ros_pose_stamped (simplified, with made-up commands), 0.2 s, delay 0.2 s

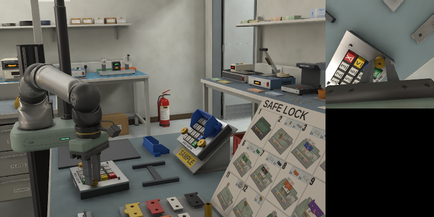R 745 180 51, 0 0 -100, 74 -67 0, 24. Base. Camera 1634 119 428, -94 28 -21, 29 96 -3
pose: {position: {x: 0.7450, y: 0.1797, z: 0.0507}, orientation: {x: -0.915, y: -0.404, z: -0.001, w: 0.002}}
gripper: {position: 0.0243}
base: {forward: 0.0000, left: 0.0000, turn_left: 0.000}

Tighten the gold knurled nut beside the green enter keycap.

pose: {position: {x: 0.7449, y: 0.1797, z: 0.0507}, orientation: {x: -0.998, y: 0.064, z: -0.002, w: 0.001}}
gripper: {position: 0.0122}
base: {forward: 0.0000, left: 0.0001, turn_left: 0.000}
